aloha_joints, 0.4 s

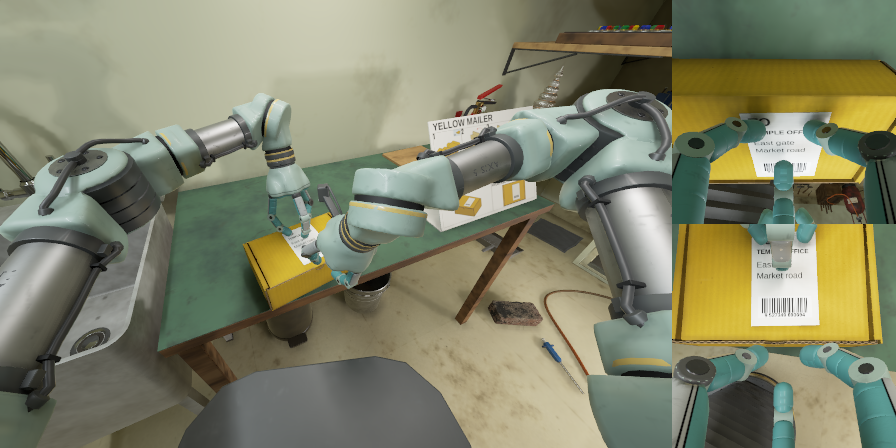R joints 111 28 -94 137 -132 92 -1, 416 -37 106, 46 23 -86, -1 -97 -26, 33, tips 0 -24 147, 21 12 147, -22 12 146. L joints 100 10 -92 60 -106 121 -23, 539 25 90, -26 -14 -95, 81 -57 -14, 38, tips 0 27 146, 23 -13 146, -24 -14 147. Torso joints 202. Base. Head -7 39. Camera 107 -11 449, 77 -9 -63, -12 -99 0
[1.743, 0.179, -1.601, 1.051, -1.850, 2.117, -0.409, 0.27, 0.000, 0.027, 0.146, 0.023, -0.013, 0.146, -0.024, -0.014, 0.147, 1.939, 0.490, -1.647, 2.384, -2.302, 1.607, -0.011, 0.23, 0.000, -0.024, 0.147, 0.021, 0.012, 0.147, -0.022, 0.012, 0.146, 0.202, 0.000, 0.000, 0.000, -0.119, 0.682]

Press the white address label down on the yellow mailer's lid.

[1.724, 0.172, -1.613, 1.036, -1.852, 2.114, -0.422, 0.38, 0.000, 0.039, 0.149, 0.036, -0.013, 0.149, -0.024, -0.014, 0.147, 1.943, 0.487, -1.643, 2.371, -2.271, 1.610, -0.029, 0.23, 0.000, -0.024, 0.147, 0.021, 0.012, 0.147, -0.022, 0.012, 0.146, 0.201, 0.000, 0.000, 0.000, -0.119, 0.682]
